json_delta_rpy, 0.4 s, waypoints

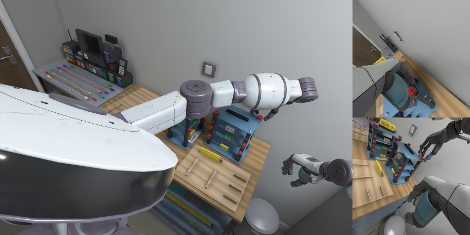R 732 -245 196, 1 0 -100, 67 74 1, 31, tips 22 32 153, 33 84 154, 9 83 154. L 907 12 274, 1 -1 -100, -3 -100 1, 34, tips 21 -30 153, 34 -85 155, 9 -85 154. Base. Camera 68 -180 890, 54 51 -67, 72 -69 5

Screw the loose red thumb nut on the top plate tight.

{"right": {"position": {"x": -0.3, "y": 0.6, "z": 0.3}, "thumb": {"thumb_x": -0.1, "thumb_y": 0.2, "thumb_z": -0.1}, "index": {"index_x": 0.0, "index_y": -0.1, "index_z": 0.0}, "middle": {"middle_x": 0.0, "middle_y": -0.1, "middle_z": 0.0}}, "left": {"position": {"x": -1.5, "y": -0.1, "z": -1.0}, "rotation": {"roll": 0.7, "pitch": 0.3, "yaw": 5.5}, "thumb": {"thumb_x": -0.1, "thumb_y": -0.1, "thumb_z": 0.0}, "middle": {"middle_x": 0.0, "middle_y": -0.1, "middle_z": 0.1}}, "base": {"forward": 0.0, "left": 0.1, "turn_left": 0.0}}
